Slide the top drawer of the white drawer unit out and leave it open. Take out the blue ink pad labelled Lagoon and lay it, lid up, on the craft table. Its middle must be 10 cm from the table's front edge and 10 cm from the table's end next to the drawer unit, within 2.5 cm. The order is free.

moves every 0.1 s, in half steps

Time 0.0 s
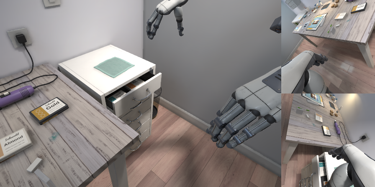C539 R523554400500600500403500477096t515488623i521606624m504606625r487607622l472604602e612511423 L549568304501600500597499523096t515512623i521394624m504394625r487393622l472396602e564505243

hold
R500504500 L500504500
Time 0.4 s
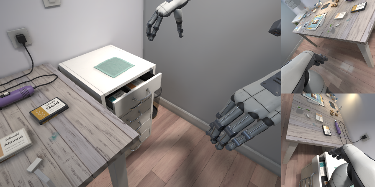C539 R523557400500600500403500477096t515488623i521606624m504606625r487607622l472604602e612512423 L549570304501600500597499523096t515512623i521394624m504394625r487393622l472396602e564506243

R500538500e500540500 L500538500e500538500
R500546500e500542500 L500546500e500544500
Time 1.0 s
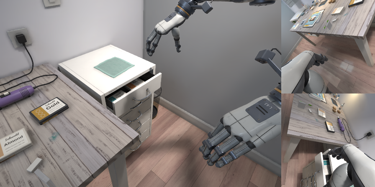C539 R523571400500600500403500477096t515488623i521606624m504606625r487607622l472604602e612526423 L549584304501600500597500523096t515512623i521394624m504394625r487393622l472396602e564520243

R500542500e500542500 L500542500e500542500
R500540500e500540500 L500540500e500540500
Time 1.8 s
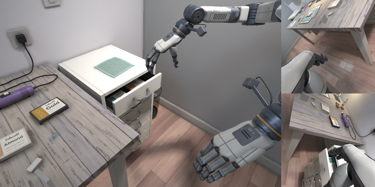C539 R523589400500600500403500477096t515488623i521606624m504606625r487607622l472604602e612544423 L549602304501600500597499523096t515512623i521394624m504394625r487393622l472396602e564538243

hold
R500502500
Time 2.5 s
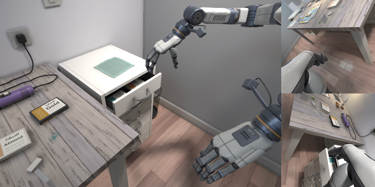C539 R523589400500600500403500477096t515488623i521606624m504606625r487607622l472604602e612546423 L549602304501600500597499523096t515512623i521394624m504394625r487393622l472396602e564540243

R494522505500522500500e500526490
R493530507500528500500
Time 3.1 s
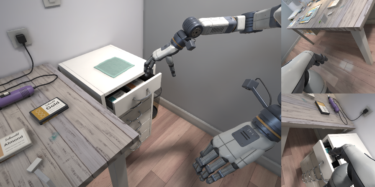C539 R521599402500600500401500510096t515488623i521606624m504606625r487607622l472604602e610551421 L549603304501600500597499523096t515512623i521394624m504394625r487393622l472396602e564539243

R492536509500532500500
R492534509500532500500
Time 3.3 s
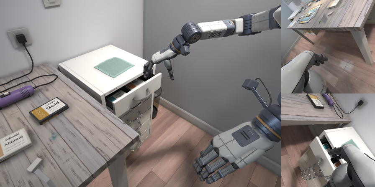C539 R520603403500600499403500522096t515488623i521606624m504606625r487607622l472604602e608553420 L549603304501600500597499523096t515512623i521394624m504394625r487393622l472396602e564539243

R492536509500534500500e482516495
R493536507500534500500
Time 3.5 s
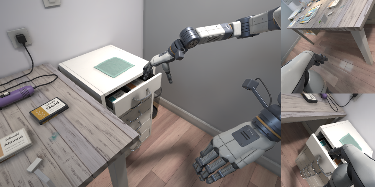C539 R519607404500600499406500535096t515488623i521606624m504606625r487607622l472604602e606555419 L549603304501600500597499523096t515512623i521394624m504394625r487393622l472396602e564540243

R493534507500532500500
R492536509500532500500
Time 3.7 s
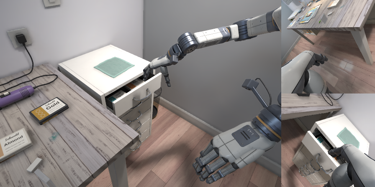C539 R518611405500600499412500547096t515488623i521606624m504606625r487607622l472604602e604558418 L549603304501600500597499523096t515512623i521394624m504394625r487393622l472396602e564540243

R493536507500532500500
R493534507502532501500
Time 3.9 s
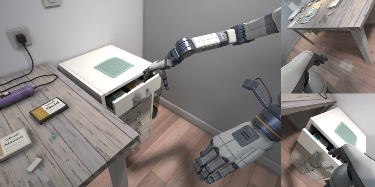C539 R517615406500600499418500557096t515488623i521606624m504606625r487607622l472604602e602562416 L549603304501600500597500523096t515512623i521394624m504394625r487393622l472396602e564540243

R492538509502530501500
R489550509500518500500
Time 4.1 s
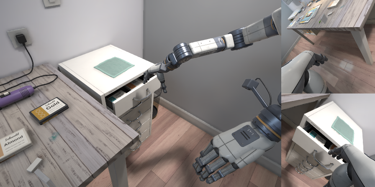C539 R516619407499600500426500567096t515488623i521606624m504606625r487607622l472604602e600566413 L549603304501600500597500523096t515512623i521394624m504394625r487393622l472396602e564540243

R487562513500506500500e485522483
R485572514e485522480
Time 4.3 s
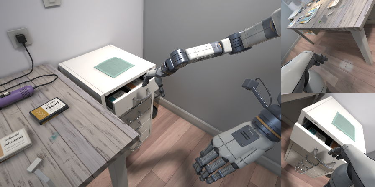C539 R514626409500600500427500569096t515488623i521606624m504606625r487607622l472604602e598568411 L549603304501600500597499523096t515512623i521394624m504394625r487393622l472396602e564540243

R485574514e485524475
R488558511
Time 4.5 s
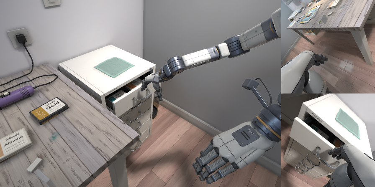C539 R513632410500600500428500569096t515488623i521606624m504606625r487607622l472604602e596571408 L549602304501600500597500523096t515512623i521394624m504394625r487393622l472396602e564539243

R492538509
R497518505
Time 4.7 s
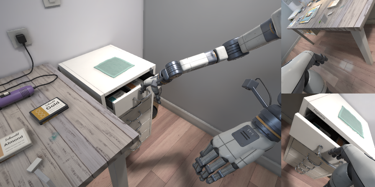C539 R511639411500600500427500569096t515488623i521606624m504606625r487607622l472604602e595573406 L549603304501600500597500523096t515512623i521394624m504394625r487393622l472396602e564540243

hold
hold
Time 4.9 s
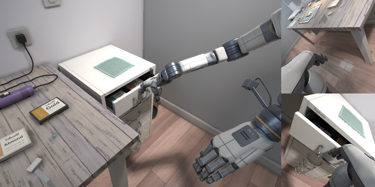C539 R511639411499600500427500569096t515488623i521606624m504606625r487607622l472604602e595573406 L549603304501600500597499523096t515512623i521394624m504394625r487393622l472396602e564540243

R501512506
R500524510
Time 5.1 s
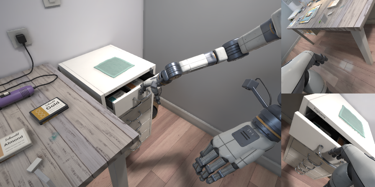C539 R511640412499600500427500569096t515488623i521606624m504606625r487607622l472604602e595573406 L549603304501600500597499523096t515512623i521394624m504394625r487393622l472396602e564540243

R500536510
R500544507503500499500
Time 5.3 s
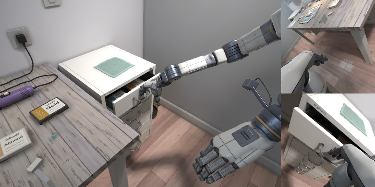C539 R511644413499600500427500569096t515488623i521606624m504606625r487607622l472604602e594574404 L549603304501600500597499523096t515512623i521394624m504394625r487393622l472396602e564540243

R501546503
R506542495500500500500
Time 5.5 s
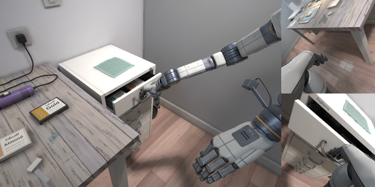C539 R511650414500600501428499569096t515488623i521606624m504606625r487607622l472604602e593576402 L549603304501600500597499523096t515512623i521394624m504394625r487393622l472396602e564540243

R516524487
R526510477
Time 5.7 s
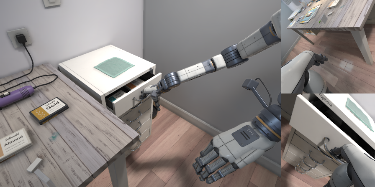C539 R512652413499600501428499569096t515488623i521609623m504606625r487607622l472604602e594577401 L549603304501600500597499523096t515512623i521394624m504394625r487393622l472396602e564540243

R539508464
R549506454i500494502
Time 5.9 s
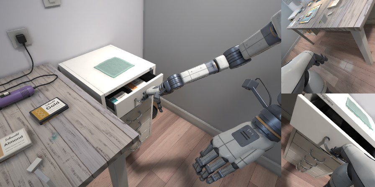C539 R516652409499600501428498569096t515488623i521611622m504606625r487607622l472605602e597578400 L549603304501600500597499523096t515512623i521394624m504394625r487393622l472396602e564540243

R557506445i500493503
R565506438i500492503e552506495
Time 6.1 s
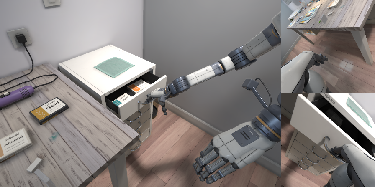C539 R521652404499600501428498569096t515488623i521610622m504606625r487607622l472605602e602579400 L549603304501600500597499523096t515512623i521394624m504394625r487393622l472396602e564540243

R570504434i500491503e553504493
R571506432e553504486
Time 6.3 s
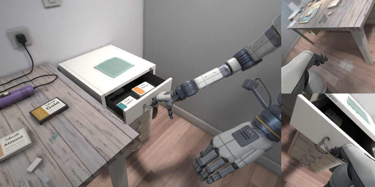C539 R528652397498600501428498569096t515488623i521609623m504606625r487607622l472605602e608579399 L549603304501600500597499523096t515512623i521394624m504394625r487393622l472396602e564540243

R570506434i500491503
R570504434
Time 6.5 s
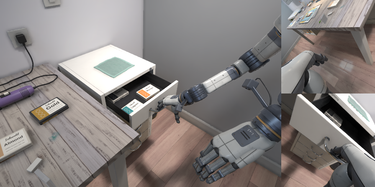C539 R535652391498600501428498569096t515488623i521606624m504606625r487607622l472605602e614580397 L549602304501600500597499523096t515512623i521394624m504394625r487393622l472396602e564539243

R571504432i500493502
R569506435
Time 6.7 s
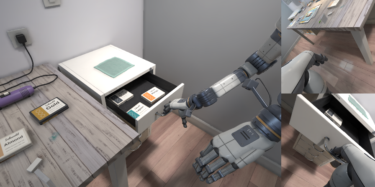C539 R542652384498600501428498569096t515488623i521606624m504606625r487607622l472605602e619581394 L549603304501600500597499523096t515512623i521394624m504394625r487393622l472396602e564540243

R564506439
R558504443e535498481
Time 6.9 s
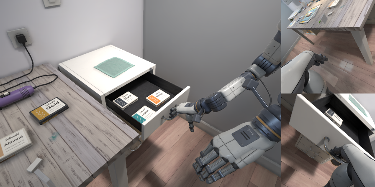C539 R548652378498600501428498569096t515488623i521604624m504606625r487607622l472605602e624581391 L549603304501600500597499523096t515512623i521394624m504394625r487393622l472396602e564540243

R547504457e525498488
R532504471
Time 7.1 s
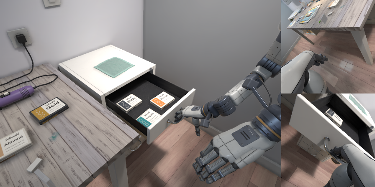C539 R553653373499600501428498569096t515488623i521603625m504606625r487607622l472605602e627581389 L549603304501600500597499523096t515512623i521394624m504394625r487393622l472396602e564540243

R517502485i500495501
hold
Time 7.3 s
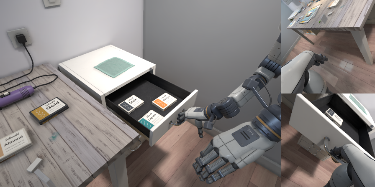C539 R555653372499600501428498569096t515488623i521602625m504606625r487607622l472605602e628581389 L549603304501600500597499523096t515512623i521394624m504394625r487393622l472396602e564540243

Ri500495501
Ri500495502
R503500499i500494502
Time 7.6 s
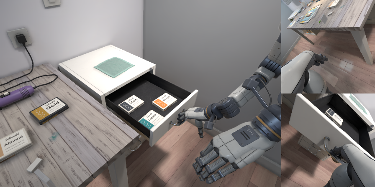C539 R555653371499600501428499569096t515488623i521601625m504606625r487607622l472605602e628581389 L549603304501600500597499523096t515512623i521394624m504394625r487393622l472396602e564540243

R504486498i500492502
R504470498
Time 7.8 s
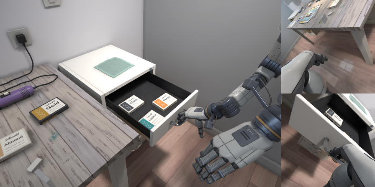C539 R555652371499600501428499569096t515488623i521601626m504606625r487607622l472605602e629580389 L549603304501600500597499523096t515512623i521394624m504394625r487393622l472396602e564540243

R501442498
R501420498i500494501
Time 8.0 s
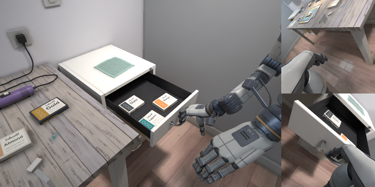C539 R556646371499600500428499569096t515488623i521596627m504606625r487607622l472605602e630579390 L549603304501600500597499523096t515512623i521394624m504394625r487393622l472396602e564540243

R494410501e502486521
R483410508i500509498e487492523
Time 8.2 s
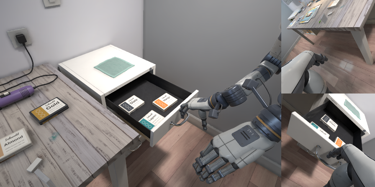C539 R555636371499600500428499569096t515488623i521592627m504606625r487607622l472605602e630578392 L549603304501600500597499523096t515512623i521394624m504394625r487393622l472396602e564540243

R456432518i500512498
R426454529502498501500i500512497
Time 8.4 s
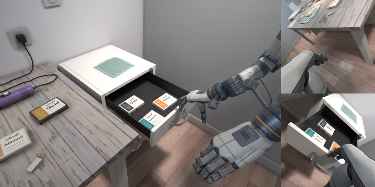C539 R551628373499600500428499569096t515488623i521600626m504606625r487607622l472605602e627578394 L549603304501600500597500523096t515512623i521394624m504394625r487393622l472396602e564540243

R412476536
R407492540
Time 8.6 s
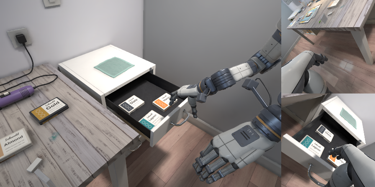C539 R541625377499600501427499568096t515488623i521605624m504606625r487607622l472605602e619580395 L549603304501600500597499523096t515512623i521394624m504394625r487393622l472396602e564540243

R404498541501500503500e424508511
R404498541502498504500
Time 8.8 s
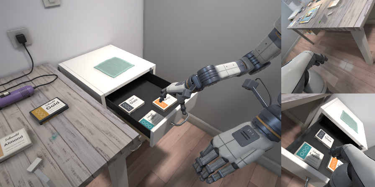C539 R531624381499600501427499568096t515488623i521606624m504606625r487607622l472605602e611581396 L549603304501600500597500523096t515512623i521394624m504394625r487393622l472396602e564540243

R407502540
R410512535
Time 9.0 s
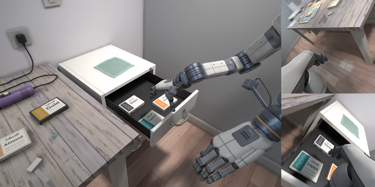C539 R520624386498600502426498568096t515488623i521606624m504606625r487607622l472605602e602581396 L549603304501600500597500523096t515512623i521394624m504394625r487393622l472396602e564540243

R430536525501498503500
R455560513
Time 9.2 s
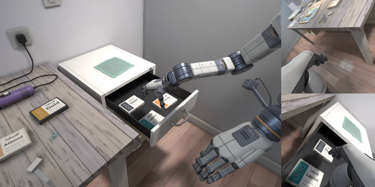C539 R512628389498600502426497567096t515488623i521606624m504606625r487607622l472605602e596582395 L549603304501600500597499523096t515512623i521394624m504394625r487393622l472396602e564540243

R484574499
R503578488502500501500
